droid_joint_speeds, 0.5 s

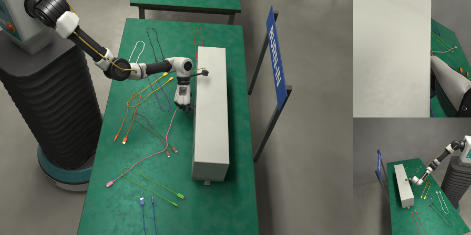R joints 14 35 55 2 -94 139, 288 -637 39, 9 -18 -98, -88 -47 0, 0, tips 17 42 106, 19 50 108, 6 45 60, -10 43 56, -22 42 51. Torso joints 439. Base. Camera -530 -1156 1344, 47 34 -82, 62 -79 3

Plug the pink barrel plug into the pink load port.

[-0.04, 0.00, 0.06, 0.01, -0.03, 0.03, 0.90, -0.008, -0.076, 0.043, -0.018, 0.080, 0.046, 0.000, -0.003, 0.017, 0.001, -0.003, 0.014, 0.000, -0.004, 0.013, 0.000, 0.000, -0.001, 0.000]
